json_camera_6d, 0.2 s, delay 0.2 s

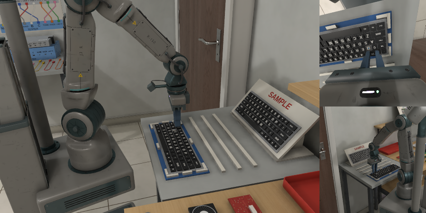R 64 56 974, 5 89 44, -10 -44 89, 16. Base. Camera 518, -5 -90 -44
{"arm": {"position": [0.064, 0.056, 0.974], "rotation": [-0.994, 0.089, -0.063, -0.096, -0.439, 0.894], "gripper": 0.016}, "base": [0.000, 0.000, 0.000]}

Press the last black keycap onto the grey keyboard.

{"arm": {"position": [0.053, 0.070, 0.967], "rotation": [-0.982, 0.124, -0.144, -0.183, -0.423, 0.887], "gripper": 0.012}, "base": [0.000, 0.000, 0.000]}
